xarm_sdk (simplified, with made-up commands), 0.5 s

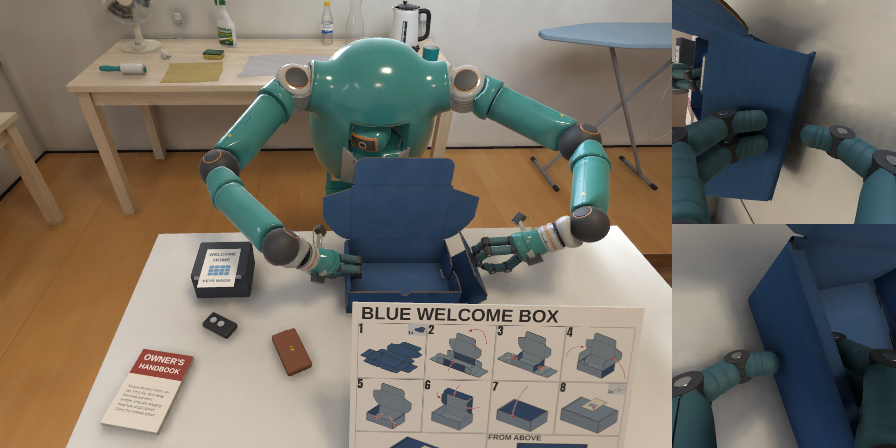R 525 -100 22, -36 60 -72, 29 80 52, 11, tips 0 -12 124, 12 15 130, -12 16 130. L 540 194 62, -16 -76 -63, -19 65 -74, 25, tips 0 22 129, 12 -21 130, -12 -21 131. Base. Camera 1193 -158 734, -77 3 -64, 3 100 1
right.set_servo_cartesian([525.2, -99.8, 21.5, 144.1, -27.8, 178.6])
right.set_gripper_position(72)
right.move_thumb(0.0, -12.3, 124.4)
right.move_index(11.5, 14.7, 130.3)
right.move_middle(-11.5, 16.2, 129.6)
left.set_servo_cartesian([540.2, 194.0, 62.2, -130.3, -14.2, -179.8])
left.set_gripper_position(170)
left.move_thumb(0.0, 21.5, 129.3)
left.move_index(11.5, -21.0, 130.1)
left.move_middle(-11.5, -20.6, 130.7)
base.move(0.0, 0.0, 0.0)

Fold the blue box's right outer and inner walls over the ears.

right.set_servo_cartesian([524.5, -99.2, 8.6, 144.1, -29.4, 178.2])
right.set_gripper_position(0)
right.move_thumb(0.0, -8.6, 124.6)
right.move_index(11.5, 7.0, 126.5)
right.move_middle(-11.5, 9.0, 126.9)
left.set_servo_cartesian([540.9, 160.5, 63.3, -130.3, -14.3, -179.8])
left.set_gripper_position(169)
left.move_thumb(0.0, 21.7, 129.4)
left.move_index(11.5, -21.2, 130.2)
left.move_middle(-11.5, -20.9, 130.8)
base.move(0.1, 0.0, 0.0)
